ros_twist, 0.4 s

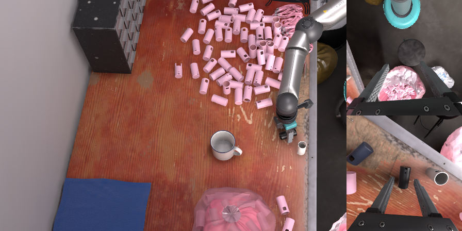R 437 -460 33, -3 6 -100, 90 43 0, 50. L 339 -8 231, 0 0 -100, 0 100 0, 80. Camera 1262 -553 1720, -45 -17 -88, -13 98 -12

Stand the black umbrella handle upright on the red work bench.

right_twist: {linear: {x: -0.001, y: 0.000, z: -0.040}, angular: {x: 0.00, y: 0.00, z: 0.01}}
right_gripper: {position: 0.050}
left_twist: {linear: {x: 0.000, y: 0.000, z: 0.000}, angular: {x: 0.00, y: 0.00, z: 0.00}}
left_gripper: {position: 0.080}
